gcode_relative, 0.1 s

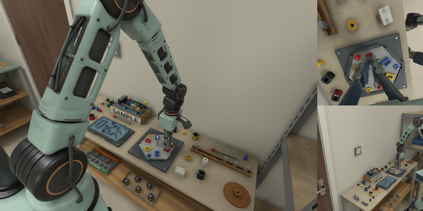R 439 69 901, 0 0 -100, -93 -37 1, 9. Base. Camera 58 -297 1467, 54 63 -56, 78 -62 6

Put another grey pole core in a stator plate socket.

G91 G1 X0.1 Y0.0 Z-0.9 A0.0 B0.0 C0.0 S0.0
